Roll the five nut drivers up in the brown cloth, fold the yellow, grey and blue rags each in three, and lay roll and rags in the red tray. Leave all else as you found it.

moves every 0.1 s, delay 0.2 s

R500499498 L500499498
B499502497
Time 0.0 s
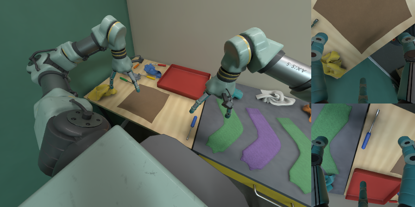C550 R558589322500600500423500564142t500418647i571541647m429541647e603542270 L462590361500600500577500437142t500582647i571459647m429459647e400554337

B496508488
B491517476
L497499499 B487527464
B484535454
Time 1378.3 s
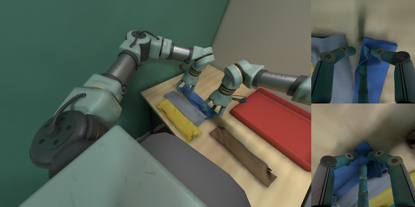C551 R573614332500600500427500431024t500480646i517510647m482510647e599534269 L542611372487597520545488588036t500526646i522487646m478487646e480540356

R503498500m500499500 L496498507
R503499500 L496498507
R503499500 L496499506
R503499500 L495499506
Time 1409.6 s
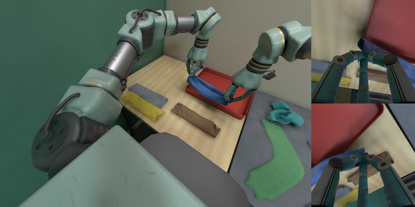C550 R584585329500600500459500409002t500489647i505503648m491505647e599516260 L550585378500600500599500511002t500510647i506496647m491497647e483525351

R520500504500495500500 L510500495500494500500
R520500504500495499500 L510500495500494500500
R519499504500494499500 L510500496500494500500
R519500504500494499500 L510500496500495499500
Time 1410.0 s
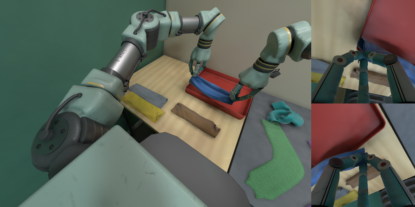C550 R592586331500600500466500406002t500489647i505503648m491505647e599518260 L553585377500600500598500518002t500510647i506496647m491497647e487526350

R519501504500494500500 L510501496500495499500
R518503504500495500500 L509502497500495500500
R517505504501495500500 L509504497501495500500
R516506504501495500500 L508506497501495500500
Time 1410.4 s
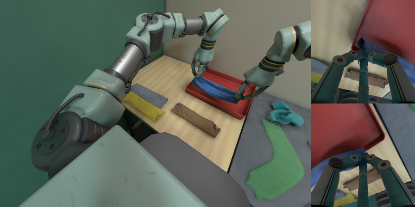C550 R599586333500600500473500404002t500489647i504503648m491505647e599520262 L557586376500600500597500525002t500510647i506496647m491497647e491527349

R515507504501496500500 L508507498501495500500
R513508504500496500500 L507508498500495500500
R512509504500496499500 L507509498500496500500
R511509503500496499500 L505509499500496500500
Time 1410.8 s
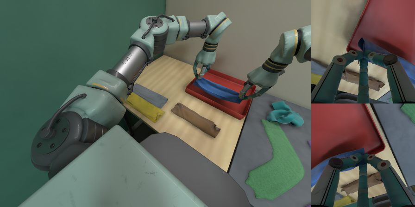C550 R605589335500600500479500402002t500489647i504503648m491505647e598523264 L560589376500600500595500531002t500510647i506496647m491497647e494528348

R508510502 L505509499500497500500
R505510500500498500500 L503510499
R504510500 L502510498500499500500
R502510499 L501510498
